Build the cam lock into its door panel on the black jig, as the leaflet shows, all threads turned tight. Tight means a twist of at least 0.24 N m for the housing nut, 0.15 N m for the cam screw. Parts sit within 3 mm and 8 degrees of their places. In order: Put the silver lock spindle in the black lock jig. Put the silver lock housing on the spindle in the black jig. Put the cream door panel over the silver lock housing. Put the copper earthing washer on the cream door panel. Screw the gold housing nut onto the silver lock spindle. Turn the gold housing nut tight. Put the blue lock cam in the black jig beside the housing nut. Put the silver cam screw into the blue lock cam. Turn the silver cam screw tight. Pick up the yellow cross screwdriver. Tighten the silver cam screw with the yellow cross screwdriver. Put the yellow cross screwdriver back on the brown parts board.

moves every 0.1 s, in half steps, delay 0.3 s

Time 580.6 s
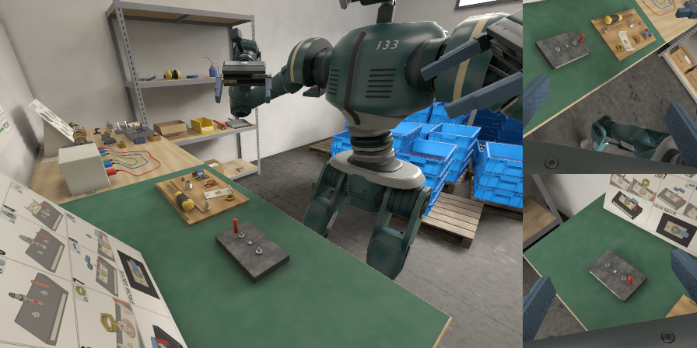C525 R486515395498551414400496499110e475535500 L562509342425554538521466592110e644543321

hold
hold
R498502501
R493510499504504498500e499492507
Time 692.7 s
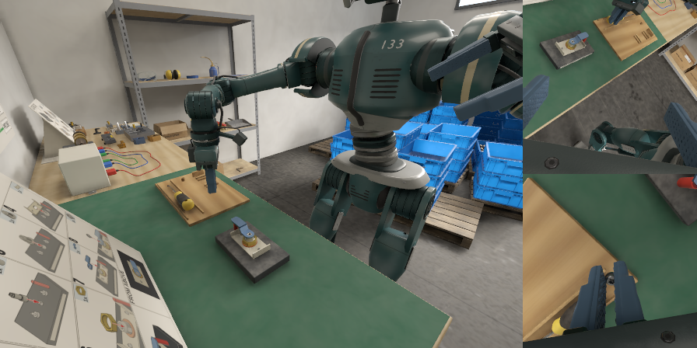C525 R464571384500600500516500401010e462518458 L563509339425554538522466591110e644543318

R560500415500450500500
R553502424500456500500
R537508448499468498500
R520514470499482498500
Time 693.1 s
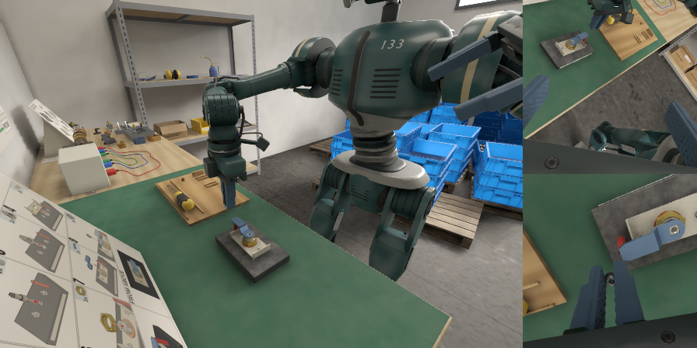C525 R478572365500600500553501415010e467518438 L563509339425554538522466591110e644543318

R508510488500492500500
R503504497
hold
hold
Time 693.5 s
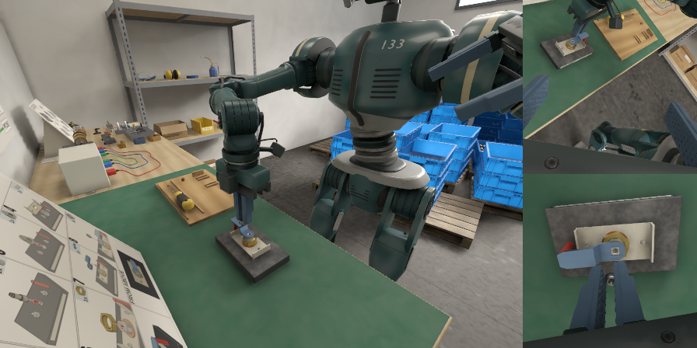C525 R486574352500600500572500431010e473518425 L563509339425554538522466591110e644543318

hold
hold
R499500503
hold
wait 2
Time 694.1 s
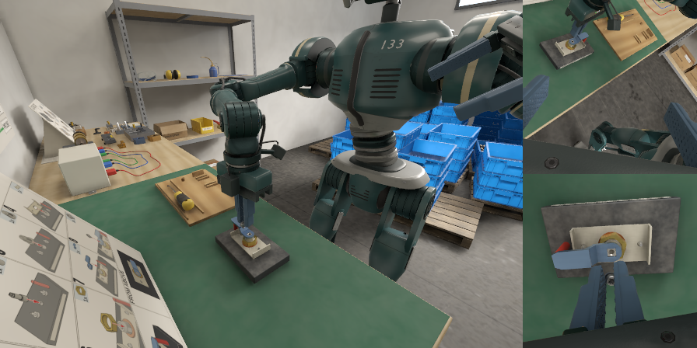C525 R486574352500600500573500431010e472518425 L563509339425554538522466591110e644543318

R511510506
R522520512
R517522510
R505516502
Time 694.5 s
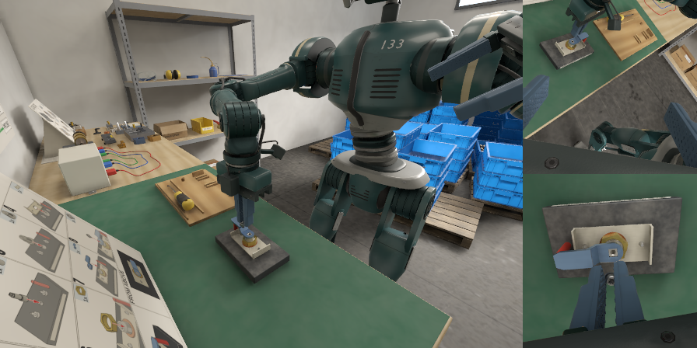C525 R486574353500600500573500431010e472518425 L563509339425554538522466591110e644543318

R500512500
R500510500
R500508500
R500508500
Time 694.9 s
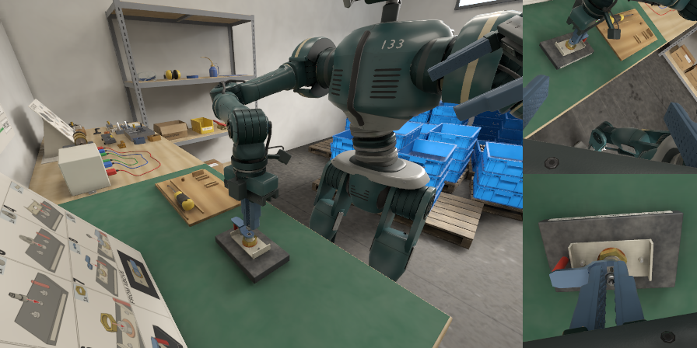C525 R489578354500600500572500431010e472520426 L563509339425554538522466591110e644543318

hold
R500504500498500501500
hold
hold
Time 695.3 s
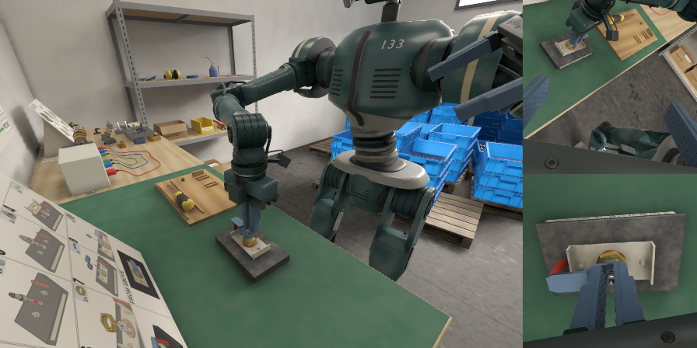C525 R489579354500600500572501431010e473521426 L563509339425554538522466591110e644543318

hold
R500502500
R500506500500506500500
R501504497500536500500
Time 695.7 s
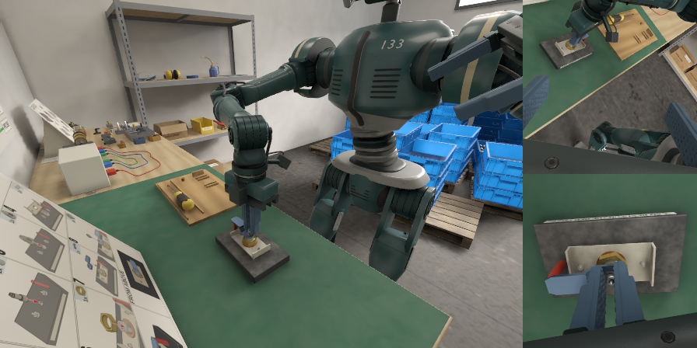C525 R489580354499600500572500431010e473521426 L563509339425554538522466591110e644543318

R503502497498570501500
R504502494498596501500
R504502494498608501500
R501500493496614502500
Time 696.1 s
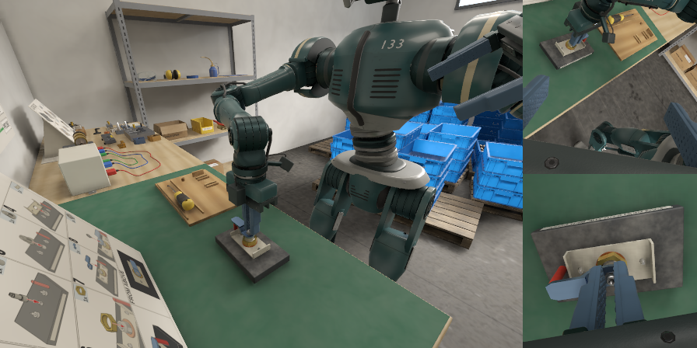C525 R489581354499600500552500415010e473522426 L563509339425554538522466591110e644543318

R500500494496616502500
R499500492496618502500
R497500493496616502500
R496500495496616502500e510522498
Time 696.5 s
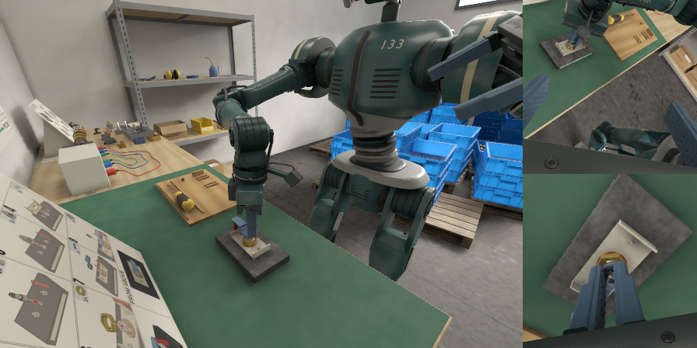C525 R489581353500600500474500403010e475525425 L563509339425554538522466591110e644543318

R496500495496616502500
R494500496498616501500
R495500498498618501500
R496500500498618501500
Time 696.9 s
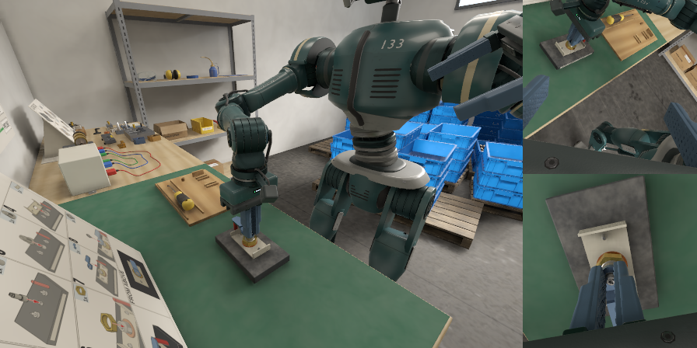C525 R489581352500600500415500447010e476528425 L563509339425554538522466591110e644543318

R496500502497616503500
R496500502498616501500
R497500503498612501500
R499500503498590501500
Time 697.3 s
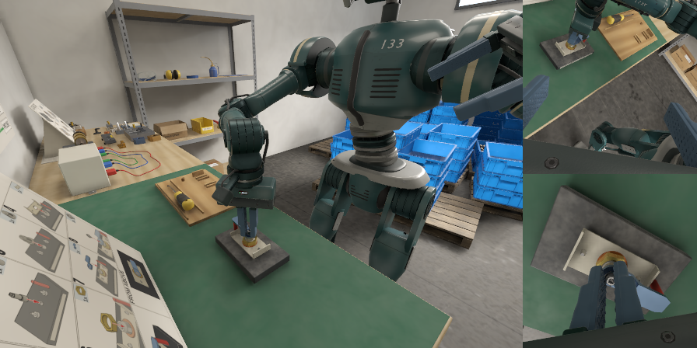C525 R487581351500600500404500529010e478531425 L563509339425554538522466591110e644543318

R501500502498562501500
R501500502500534500500
hold
R502500499
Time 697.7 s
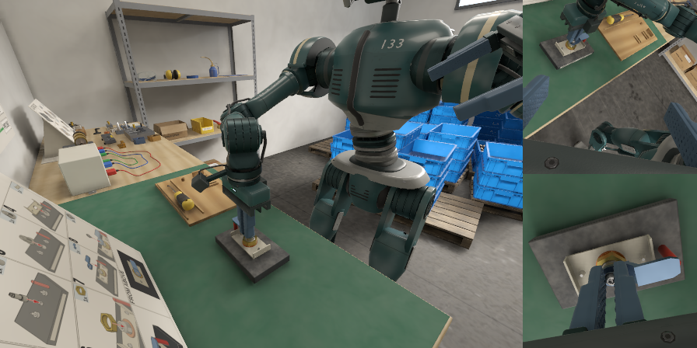C525 R486581352500600500447500585010e479535425 L563509339425554538522466591110e644543318

hold
R502500499500500500510
R502500499500500500504
R500500500500494500500
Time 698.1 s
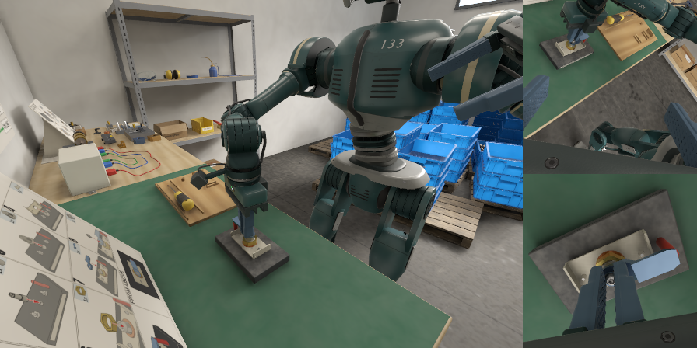C525 R486581352500600501456500590010e479535425 L563509339425554538522466591110e644543318

R497496499500464500500e498498501
R496494495500430500500
R498494494501404497500
R502498495501392497500
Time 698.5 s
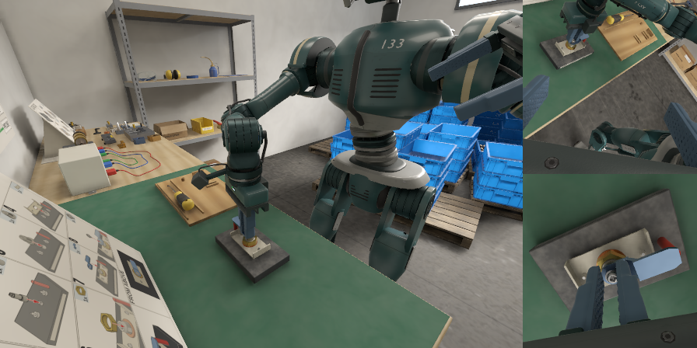C525 R486581352500600500452500587014e479535425 L563509339425554538522466591110e644543318

R506500498502386499500
R508500499502384499500
R506500500504384498500e495486498
R506500500504384498500
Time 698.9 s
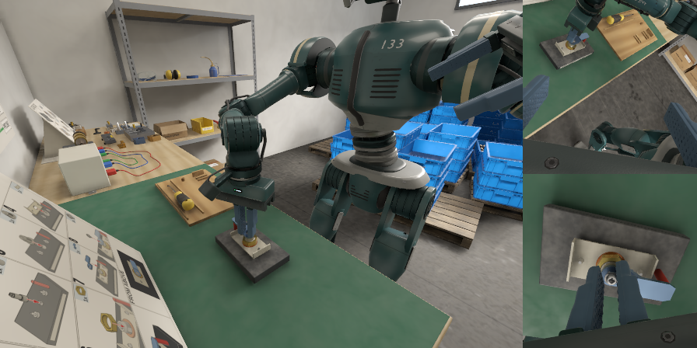C525 R487580351500600500403500525014e477531425 L563509339425554538522466591110e644543318

R508500503504382498500
R507500506501382497500
R505500507501384497500
R503500507504384498500
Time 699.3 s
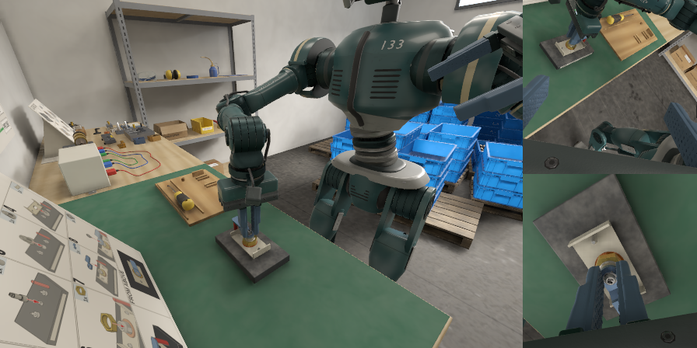C525 R488580351500600500412500453014e477528424 L563509339425554538522466591110e644543318

R505500507504384498500e495490504
R503502507503384497500e494494507
R499502507503384497500e493492509
R497502508502388499500
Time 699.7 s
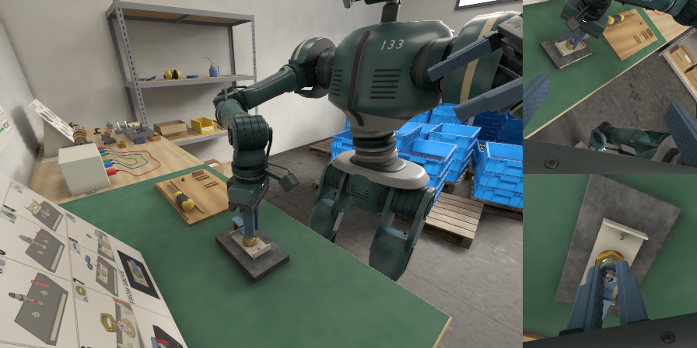C525 R489580352499600500488500401014e474524425 L563509339425554538522466591110e644543318

R496504506502408499500
R498504505502436499500
R498500501502466499500
R500500500500488500486
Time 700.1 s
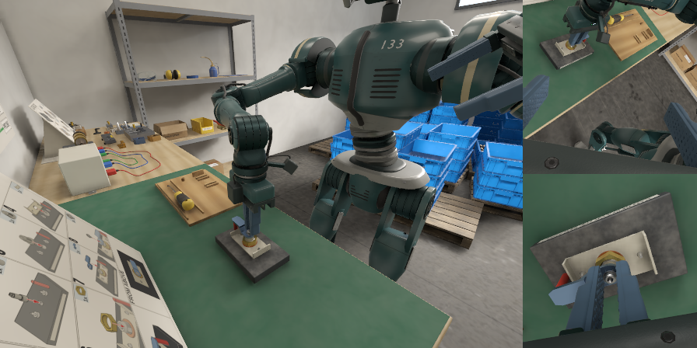C525 R489580354500600500561500421014e473522426 L563509339425554538522466591110e644543318

hold
hold
R500500500
R500500500500508500500
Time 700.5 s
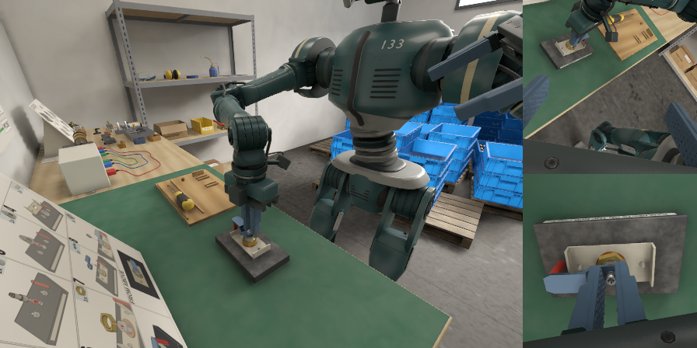C525 R489580354500600500573500432010e473521426 L563509339425554538522466591110e644543318

R501500497500536500500
R502500495498570501500
R503500492498596501500
R503500492498610501500
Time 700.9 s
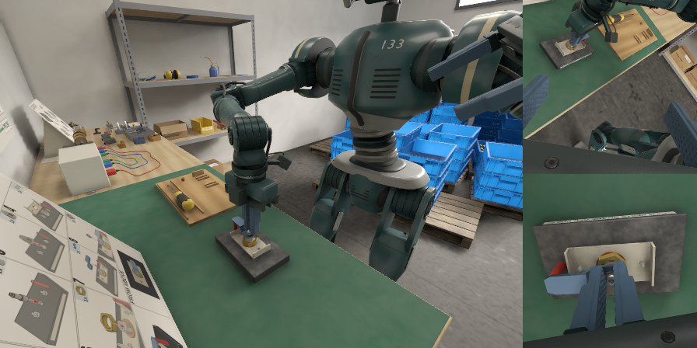C525 R489580354500600500565500424009e473522426 L563509339425554538522466591110e644543318

R501500491496614502500
R498500490496616502500
R496500491496616502500
R496500491497616503500
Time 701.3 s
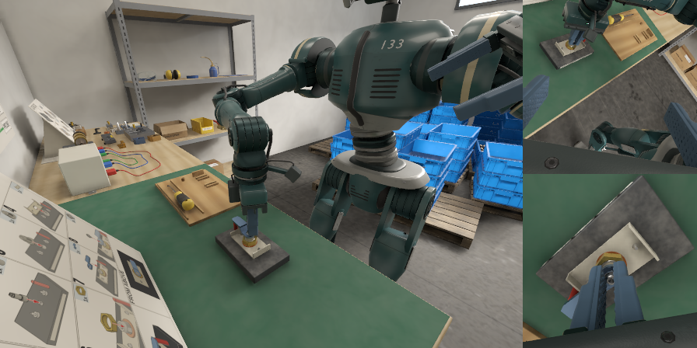C525 R489580353500600501505501400009e474523425 L563509339425554538522466591110e644543318

R495500493497616503500e510522498
R493500494496616502500
R492500497496618502500
R490500497497618503500
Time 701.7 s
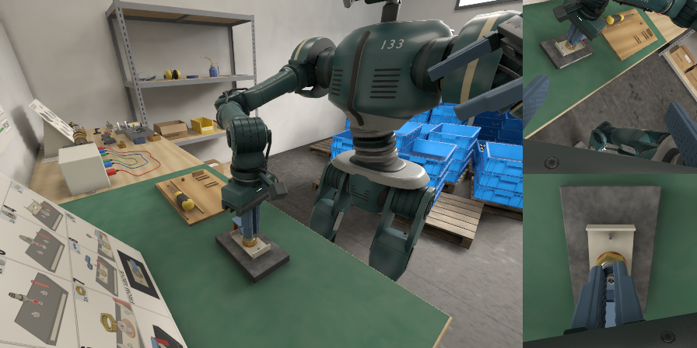C525 R489581351500600501429501430009e476526424 L563509339425554538522466591110e644543318

R491500499497616503500
R492500501497616503500
R493500503499616503500
R493500505499612503500
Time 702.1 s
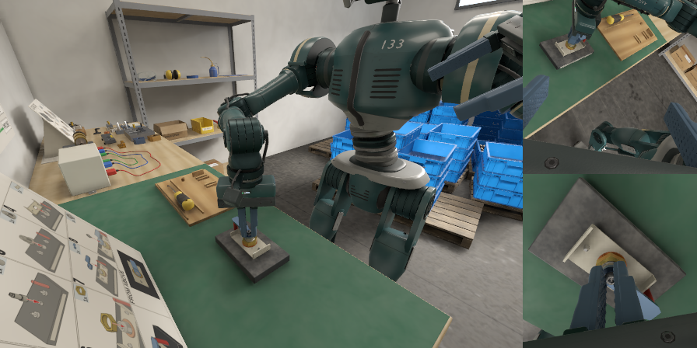C525 R487581351500600500400500508009e477530424 L563509339425554538522466591110e644543318

R496500506498590501500
R498500505498564501500
R499500503500534500500
R500500500500512500500
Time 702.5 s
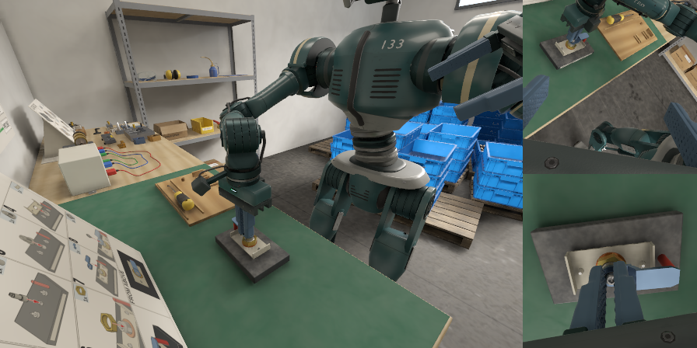C525 R486581352500600500442500582009e479534425 L563509339425554538522466591110e644543318

hold
hold
R500500500500500500510
R500500500500500500504
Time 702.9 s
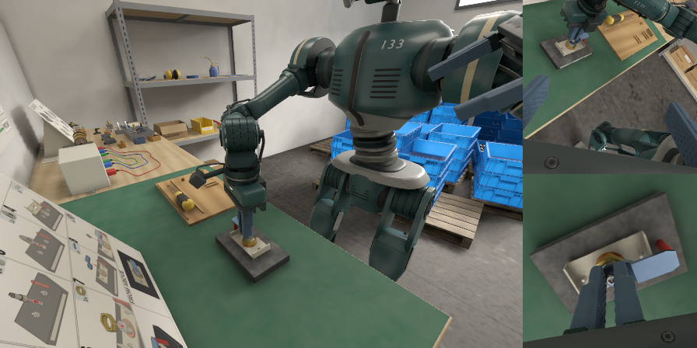C525 R485581352500600500456500590009e479535426 L563509339425554538522466591110e644543318

hold
hold
R502498499500480500500
R503496497500448500500
R502496495502416499500e496486495
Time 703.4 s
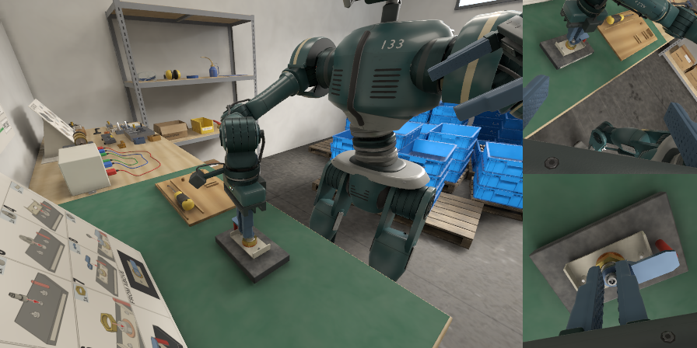C525 R485581352500600500456500590013e479535426 L563509339425554538522466591110e644543318

R502498495502396499500
R507500495504388498500
R507500497502386499500
R508500499501384497500
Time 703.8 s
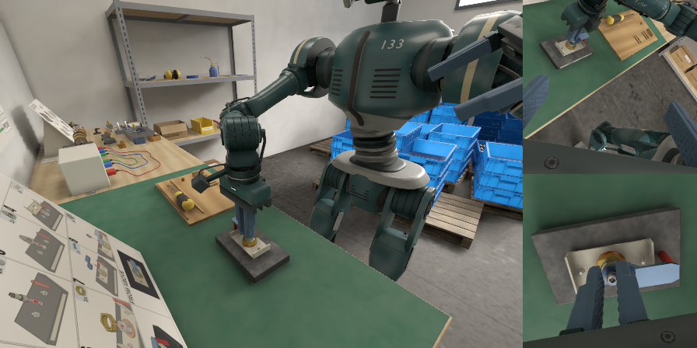C525 R486580351500600500422500562013e478532425 L563509339425554538522466591110e644543318

R507500501503384497500e496488500
R505500502504384498500
R508500503502384499500
R506500504501384497500
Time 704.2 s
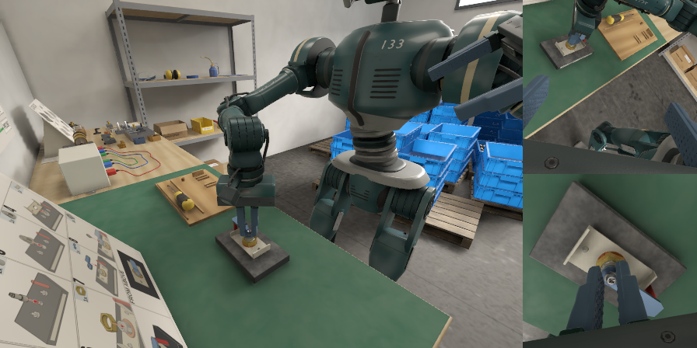C525 R488580351500600500401500483013e477528424 L563509339425554538522466591110e644543318

R505500507503384497500
R503500507502384499500
R503500507502384499500
R501502508504386498500e494494507
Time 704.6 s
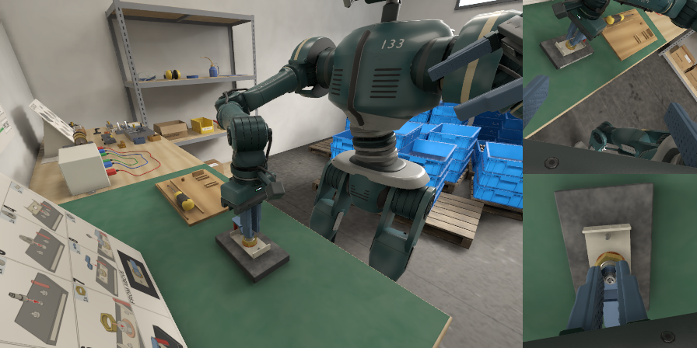C525 R489580352500600500439500421013e475526424 L563509339425554538522466591110e644543318

R499502507504386498500
R497504508503398497500
R496504506501422497500
R497504503502452499500
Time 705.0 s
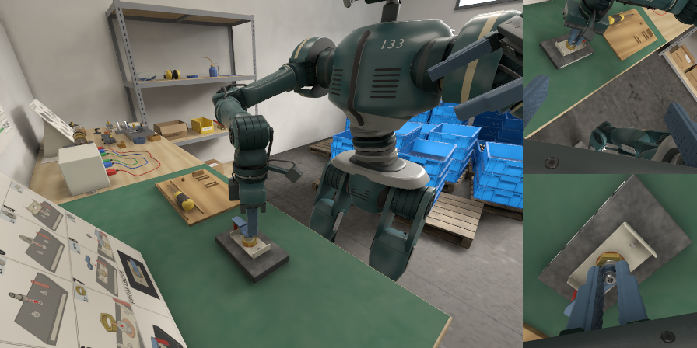C525 R490580353500600500519500402013e474523425 L563509339425554538522466591110e644543318

hold
R500504500500496500487
hold
R500500500
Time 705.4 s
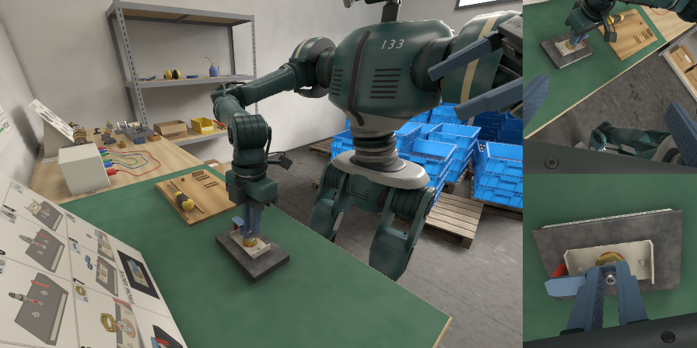C525 R489580354500600500571500429013e473521426 L563509339425554538522466591110e644543318

hold
R499500498500518500500
R500500496500552500500
R502500495499584503500
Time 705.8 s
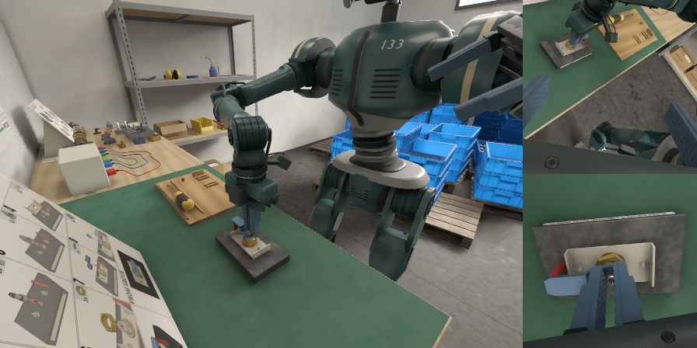C525 R489581354500600500571500430009e473521427 L563509339425554538522466591110e644543318

R503500492497602503500
R501500491496612502500
R500500489496614502500
R498500490496614502500
